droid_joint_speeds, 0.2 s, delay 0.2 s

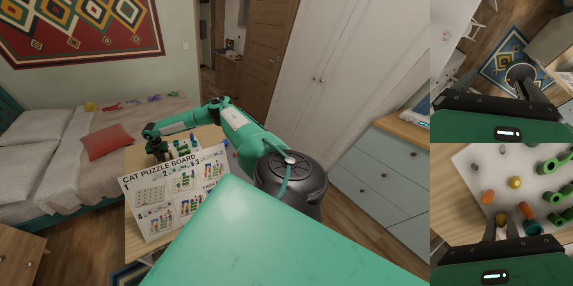R joints 78 43 -102 73 -93 68 -102, 678 -342 45, 1 1 -100, -72 -70 -1, 23. L joints 141 68 -124 99 110 -101 28, 519 461 446, 0 0 -100, 0 -100 0, 110. Torso joints 736. Base. Head -55 43. Camera 103 -67 695, 42 -60 -68, -82 -57 0

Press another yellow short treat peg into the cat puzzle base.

[-0.03, -0.01, 0.00, -0.02, -0.01, -0.03, -0.01, 1.00, 0.00, 0.00, 0.00, 0.00, 0.00, 0.00, 0.00, 0.00, 0.000, 0.000, 0.000, 0.00, 0.00, 0.00]
